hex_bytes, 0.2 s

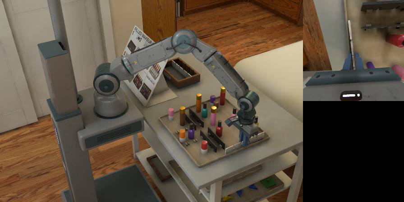R 344 1127 1214, 0 100 0, -47 0 88, 12. Camera 1161, -3 59 81, 100 5 0

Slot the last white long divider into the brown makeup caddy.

800800800800800800FFF
